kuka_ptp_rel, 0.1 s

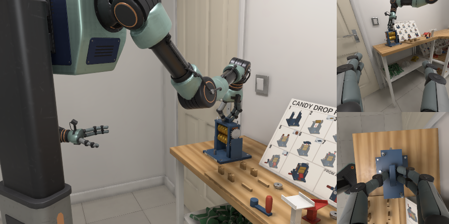R joints 33 13 72 27 -93 35, 632 -278 1024, 23 26 -94, 80 -60 3, 18, tips 0 -18 145, 12 17 147, -12 17 146. L joints -12 24 63 -54 79 132, 373 226 931, 44 -90 -2, -88 -43 -19, 126, tips 0 75 145, 12 -74 147, -12 -74 147. Torso joints 886. Base. Camera -523 -693 1339, 83 51 -23, 52 -85 -2

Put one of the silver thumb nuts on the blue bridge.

R: PTP_REL {A1 0.25, A2 0.27, A3 1.16, A4 0.19, A5 -1.34, A6 -0.02}
R: GRIP(22.1)
R: SET_thumb({thumb_x 0.0, thumb_y -2.7, thumb_z 0.5})
R: SET_index({index_x 0.0, index_y 2.4, index_z 0.0})
R: SET_middle({middle_x 0.0, middle_y 2.8, middle_z 1.1})
